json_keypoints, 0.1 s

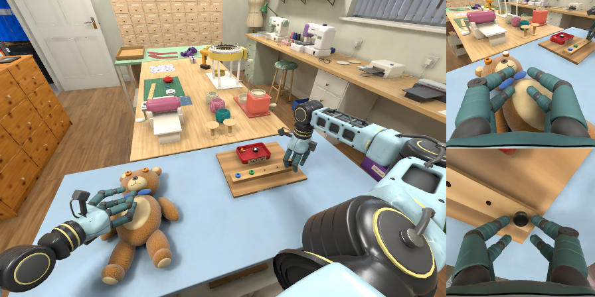R 294 -624 46, -5 0 -100, 1 -100 0, 32, tips 19 -24 131, 19 25 131, -19 24 131, -19 -24 131. L 523 -86 118, 39 -85 -34, -91 -42 0, 19, tips 19 18 131, 19 -18 131, -19 -18 131, -19 18 131. Base. Head -44 39. Camera 114 -61 554, 55 -54 -64, -70 -72 0
{"right": {"points": [300.1, -624.0, 165.7, 294.0, -597.9, 45.8, 294.5, -650.3, 45.8], "thumb": [18.7, -24.1, 130.6], "index": [18.6, 24.6, 131.2], "middle": [-18.6, 24.0, 130.6], "ring": [-18.6, -24.0, 131.1]}, "left": {"points": [475.6, 16.3, 159.6, 504.6, -94.4, 118.4, 540.5, -78.0, 118.4], "thumb": [18.6, 17.9, 130.9], "index": [18.6, -17.7, 130.9], "middle": [-18.6, -17.7, 130.9], "ring": [-18.6, 18.4, 131.2]}, "base": [0.0, 0.0, 0.000], "head": [-0.771, 0.689]}

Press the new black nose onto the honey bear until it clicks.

{"right": {"points": [300.1, -624.3, 164.2, 293.6, -607.0, 44.4, 294.0, -640.8, 44.3], "thumb": [18.7, -13.1, 131.6], "index": [18.6, 12.6, 131.2], "middle": [-18.6, 13.0, 131.6], "ring": [-18.6, -13.0, 131.1]}, "left": {"points": [475.6, 16.0, 159.6, 504.4, -94.8, 118.5, 540.7, -78.2, 118.5], "thumb": [18.6, 17.6, 130.9], "index": [18.6, -18.4, 131.4], "middle": [-18.6, -18.4, 131.4], "ring": [-18.6, 18.3, 130.7]}, "base": [0.0, 0.1, 0.000]}
